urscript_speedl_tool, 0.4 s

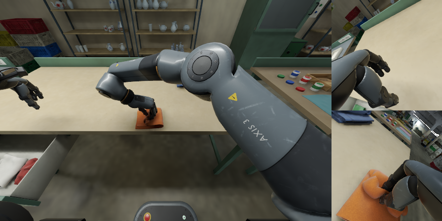R -80 403 380, 11 99 5, 99 -12 8, 4, tips 16 32 124, 24 52 125, 6 54 126, -13 50 121. L -548 303 359, 0 100 0, 58 1 -82, 54, tips 17 -11 124, 27 -82 125, 6 -82 125, -16 -82 121. Base. Head 0 45. Camera 1238, 0 71 71, 100 0 0

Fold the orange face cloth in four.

speedl(in_tool([0.000, -0.011, -0.002, 0.00, 0.00, 0.00]), a=5) # right
rq_move(255) # right
set_thumb([-0.008, -0.061, 0.029]) # right
set_index([0.005, 0.051, 0.021]) # right
set_middle([0.000, 0.043, 0.013]) # right
set_ring([-0.001, 0.030, 0.005]) # right
speedl(in_tool([0.000, 0.000, 0.000, 0.00, 0.00, 0.00]), a=5) # left
rq_move(111) # left
set_thumb([0.000, 0.000, 0.000]) # left
set_index([0.000, 0.000, 0.000]) # left
set_middle([0.000, 0.000, 0.000]) # left
set_ring([0.000, 0.000, 0.000]) # left
set_base([0.000, 0.000, 0.000])
set_head([0.00, 0.00])
